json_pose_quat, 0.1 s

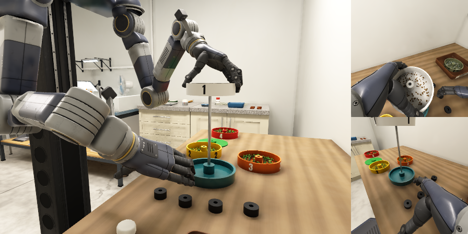R 384 -162 60, -31 50 -81, 85 53 0, 96, tips 15 -32 111, 21 125 112, 4 126 113, -12 126 109, -29 121 88. L 472 2 257, 0 -47 -88, -100 0 0, 96, tips 16 24 116, 21 -117 118, 4 -115 121, -13 -112 118, -28 -107 101. Base. Camera 605 -563 268, -38 91 -16, 92 38 -1
{"right": {"position": [0.384, -0.162, 0.060], "rotation": [0.271, -0.462, -0.831, -0.149], "gripper": 0.096, "thumb": [0.015, -0.032, 0.111], "index": [0.021, 0.125, 0.112], "middle": [0.004, 0.126, 0.113], "ring": [-0.012, 0.126, 0.109], "little": [-0.029, 0.121, 0.088]}, "left": {"position": [0.472, 0.002, 0.257], "rotation": [0.172, 0.687, -0.685, 0.172], "gripper": 0.096, "thumb": [0.016, 0.024, 0.116], "index": [0.021, -0.117, 0.118], "middle": [0.004, -0.115, 0.121], "ring": [-0.013, -0.112, 0.118], "little": [-0.028, -0.107, 0.101]}, "base": [0.000, 0.000, 0.000]}

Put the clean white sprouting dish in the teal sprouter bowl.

{"right": {"little": [-0.029, 0.121, 0.089]}, "left": {"position": [0.472, 0.002, 0.251], "thumb": [0.014, 0.022, 0.117], "index": [0.020, -0.106, 0.122], "middle": [0.006, -0.108, 0.122], "ring": [-0.012, -0.110, 0.119]}}
